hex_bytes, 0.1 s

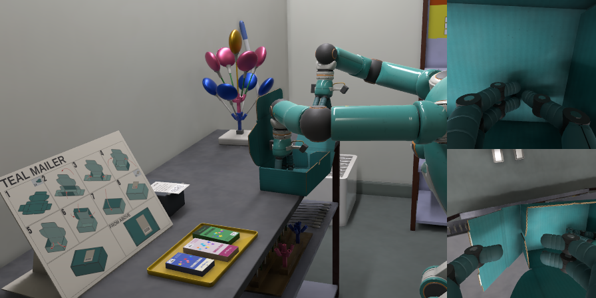R 317 427 1727, -9 98 -17, -47 -19 -86, 43, tips 0 -30 129, 12 30 130, -12 29 131. L 161 576 1582, 0 100 1, -49 1 -87, 1, tips 0 9 143, 12 -9 144, -12 -9 144. Base. Camera 593, -2 28 96, 100 6 0

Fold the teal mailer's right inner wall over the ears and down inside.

8017E17DE81B800802A79800800800800800800800800800800800800800800800EBA800800800800800800800800800800800800
